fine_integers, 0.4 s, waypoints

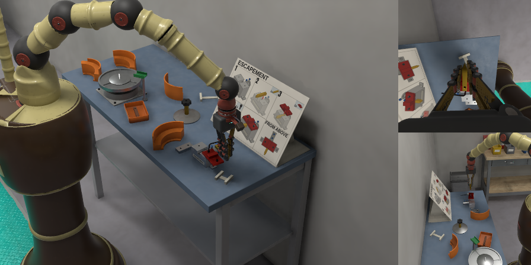R 550 -520 132, 2 0 -100, -100 -5 -2, 13. Base. Camera -356 -1879 1380, 41 71 -58, 86 -51 -1
55023,-51969,13234,-22692,21479,-176,1317,0,0,0

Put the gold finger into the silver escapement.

51498,-43382,13526,-11309,28762,-24,37,0,-10,0
